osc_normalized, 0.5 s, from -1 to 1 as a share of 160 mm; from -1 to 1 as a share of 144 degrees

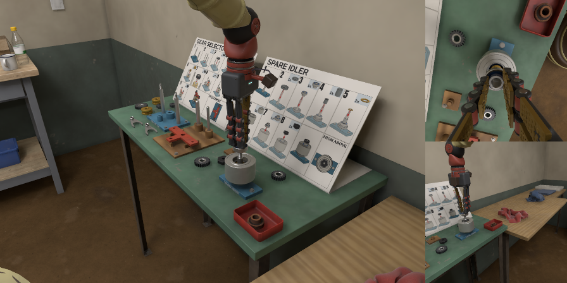R 734 -36 152, 0 -1 -100, -100 5 0, 22. Camera 67 -419 548, 72 51 -47, 56 -83 -3

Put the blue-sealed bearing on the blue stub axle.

[0.001, 0.001, -0.077, 0.000, 0.000, 0.000, 0.79]
